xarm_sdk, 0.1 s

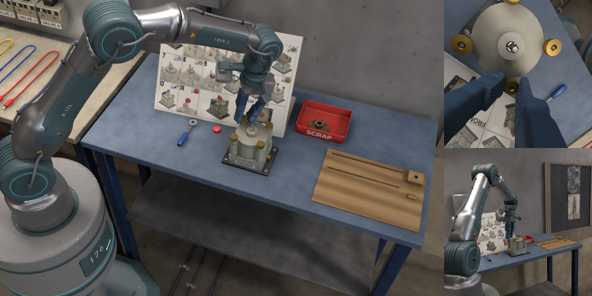R 434 404 114, -19 -10 -98, -84 -49 21, 18. Base. Camera 730 -507 1055, -24 62 -75, 94 35 -1
arm.set_servo_cartesian([433.9, 404.2, 114.1, 167.7, 0.1, -59.9])
arm.set_gripper_position(172)
base.move(0.0, 0.0, 0.0)

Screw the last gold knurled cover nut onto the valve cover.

arm.set_servo_cartesian([433.4, 409.5, 113.6, 167.6, 0.1, -90.4])
arm.set_gripper_position(1)
base.move(0.0, 0.1, 0.0)
